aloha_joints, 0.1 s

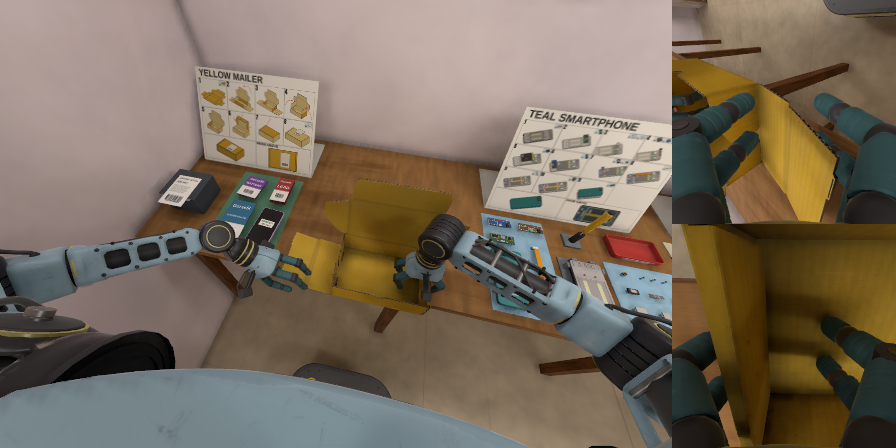R joints 44 38 -71 105 52 -89 -29, 409 -131 15, 0 -4 -100, 0 100 -4, 58, tips 18 -38 131, 19 37 130, -19 36 130, -19 -37 131. L joints 18 72 -55 115 103 -43 -74, 338 167 40, 0 -71 -71, 0 71 -71, 45, tips 19 31 131, 19 -31 131, -19 -30 131, -19 31 131. Torso joints 743. Base. Head 12 55. Camera 128 24 629, 56 11 -82, 21 -98 1
[0.310, 1.252, -0.962, 2.015, 1.797, -0.757, -1.295, 0.41, 0.019, 0.031, 0.131, 0.019, -0.031, 0.131, -0.019, -0.030, 0.131, -0.019, 0.031, 0.131, 0.762, 0.663, -1.237, 1.825, 0.902, -1.552, -0.505, 0.52, 0.018, -0.038, 0.131, 0.019, 0.037, 0.130, -0.019, 0.036, 0.130, -0.019, -0.037, 0.131, 0.743, 0.000, 0.000, 0.000, 0.209, 0.959]

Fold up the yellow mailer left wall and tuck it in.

[0.412, 1.192, -0.946, 2.057, 1.721, -0.837, -1.120, 0.41, 0.019, 0.031, 0.131, 0.019, -0.031, 0.132, -0.019, -0.030, 0.131, -0.019, 0.030, 0.131, 0.761, 0.645, -1.256, 1.801, 0.874, -1.556, -0.495, 0.56, 0.018, -0.038, 0.131, 0.019, 0.041, 0.132, -0.019, 0.042, 0.132, -0.019, -0.038, 0.131, 0.742, 0.000, 0.000, 0.000, 0.208, 0.959]
